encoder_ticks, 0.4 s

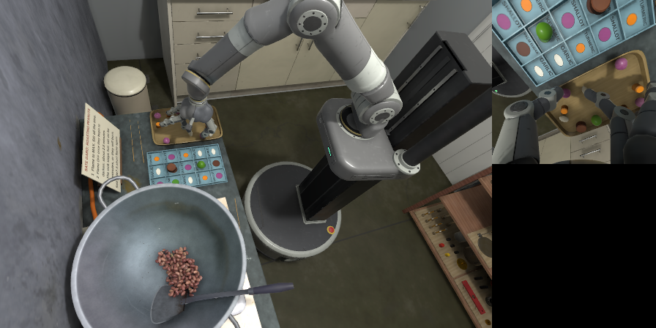R joints 2 45 -14 105 10 37 -16, 583 -126 68, 1 0 -100, 93 -38 1, 38, tips 0 -32 176, 30 125 157, 0 30 178, -30 124 157. Torso joints 776. Base. Camera 615 505 950, -21 -47 -86, -98 11 18
2074,2563,1887,3240,2164,2464,1864,38,0,-32,176,30,125,157,0,30,178,-30,124,157,776,0,0,2048

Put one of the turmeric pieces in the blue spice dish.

2186,2541,1918,3288,2141,2429,1730,38,0,-32,176,30,124,157,0,29,178,-30,124,157,776,0,0,2048
